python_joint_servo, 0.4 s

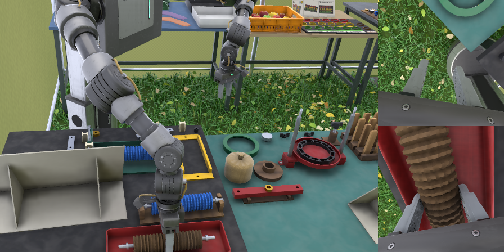R joints 76 34 -125 51 -46 6 76, 606 -484 41, 11 -12 -99, -64 75 -17, 54. L joints 84 45 -115 120 -66 -18 -36, 400 297 133, 0 0 -100, -31 -95 0, 40. Torso joints 872. Base. Camera 1001 -1168 957, -39 75 -54, 86 50 7
right.servo_j([1.329, 0.601, -2.177, 0.889, -0.797, 0.106, 1.334])
right.gripper.move(0.054)
left.servo_j([1.463, 0.777, -2.003, 2.087, -1.158, -0.313, -0.622])
left.gripper.move(0.040)
torso.move(0.872)
base.move(0.000, 0.000, 0.000)

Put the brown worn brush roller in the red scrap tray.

right.servo_j([1.306, 0.585, -2.177, 0.855, -0.786, 0.107, 1.329])
right.gripper.move(0.069)
left.servo_j([1.463, 0.776, -2.003, 2.085, -1.158, -0.312, -0.622])
